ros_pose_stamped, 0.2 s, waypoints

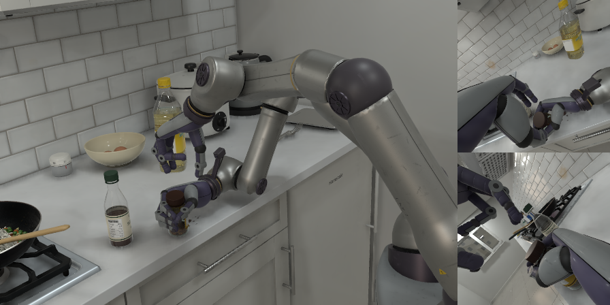R 566 -58 976, -13 99 -11, 99 13 0, 0, tips 16 47 134, 23 56 135, 6 56 135, -12 56 130. L 548 -103 1074, 2 -5 -100, -91 41 -4, 60, tips 16 -13 137, 26 -90 138, 6 -90 138, -11 -31 88. Camera 286 935 1505, 14 -92 -35, -99 -13 -7
right_pose: {position: {x: 0.5661, y: -0.0577, z: 0.9760}, orientation: {x: -0.490, y: -0.559, z: -0.442, w: 0.502}}
right_gripper: {position: 0.0000}
right_thumb: {thumb_x: 0.0159, thumb_y: 0.0469, thumb_z: 0.1339}
right_index: {index_x: 0.0229, index_y: 0.0560, index_z: 0.1354}
right_middle: {middle_x: 0.0055, middle_y: 0.0557, middle_z: 0.1346}
right_ring: {ring_x: -0.0123, ring_y: 0.0563, ring_z: 0.1304}
left_pose: {position: {x: 0.5476, y: -0.1031, z: 1.0735}, orientation: {x: 0.541, y: -0.841, z: 0.025, w: 0.007}}
left_gripper: {position: 0.0600}
left_thumb: {thumb_x: 0.0162, thumb_y: -0.0133, thumb_z: 0.1369}
left_index: {index_x: 0.0260, index_y: -0.0896, index_z: 0.1381}
left_middle: {middle_x: 0.0055, middle_y: -0.0899, middle_z: 0.1378}
left_ring: {ring_x: -0.0109, ring_y: -0.0307, ring_z: 0.0884}

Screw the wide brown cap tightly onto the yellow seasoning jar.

right_pose: {position: {x: 0.5654, y: -0.0576, z: 0.9715}, orientation: {x: -0.489, y: -0.555, z: -0.442, w: 0.506}}
right_thumb: {thumb_x: 0.0209, thumb_y: 0.0659, thumb_z: 0.1269}
right_index: {index_x: 0.0219, index_y: 0.0430, index_z: 0.1295}
right_middle: {middle_x: 0.0055, middle_y: 0.0528, middle_z: 0.1329}
right_ring: {ring_x: -0.0124, ring_y: 0.0552, ring_z: 0.1299}
left_pose: {position: {x: 0.5570, y: -0.1071, z: 1.0725}, orientation: {x: 0.605, y: -0.796, z: 0.017, w: 0.007}}
left_gripper: {position: 0.0595}
left_thumb: {thumb_x: 0.0163, thumb_y: -0.0134, thumb_z: 0.1369}
left_index: {index_x: 0.0263, index_y: -0.0898, index_z: 0.1382}
left_middle: {middle_x: 0.0055, middle_y: -0.0893, middle_z: 0.1380}
left_ring: {ring_x: -0.0108, ring_y: -0.0308, ring_z: 0.0885}
